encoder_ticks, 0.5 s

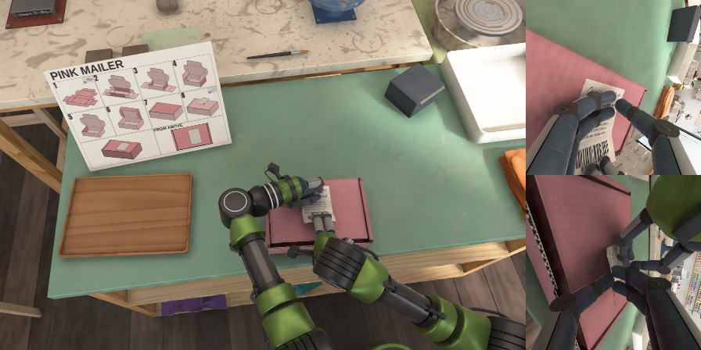R joints -40 18 92 -14 -103 59, 590 36 967, 75 -32 -58, 53 -22 82, 0, tips 0 -8 144, 12 5 146, -12 5 146. L joints -1 36 49 85 -89 85, 665 3 954, -1 -70 -71, -1 -71 70, 0, tips 0 11 145, 12 -5 145, -12 -5 145. Torso joints 673. Base. Camera 372 261 1828, 41 -16 -90, -42 -91 -3
1598,2258,3092,1894,879,2714,0,0,-8,144,12,5,146,-12,5,146,2036,2452,2609,3012,1033,3012,0,0,11,145,12,-5,145,-12,-5,145,673,0,0,2048

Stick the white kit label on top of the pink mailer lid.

1593,2257,3097,1894,873,2718,2,0,-12,145,12,9,146,-12,9,147,2035,2457,2588,3017,1033,2997,11,0,12,145,12,-17,148,-12,-19,149,673,0,0,2048
